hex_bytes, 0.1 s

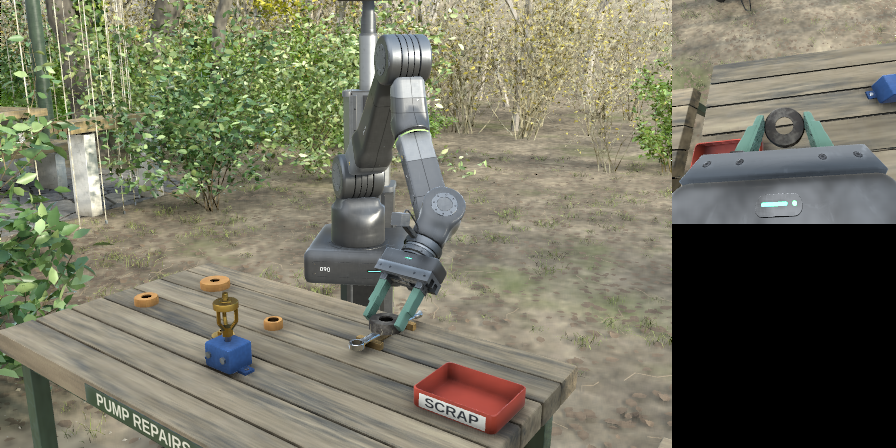R 78 429 1013, -49 68 -55, -75 -1 66, 55. Base. Camera 570, 0 25 97, 100 1 0

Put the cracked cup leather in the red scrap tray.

7586CE80C83C7F87CF963800800800
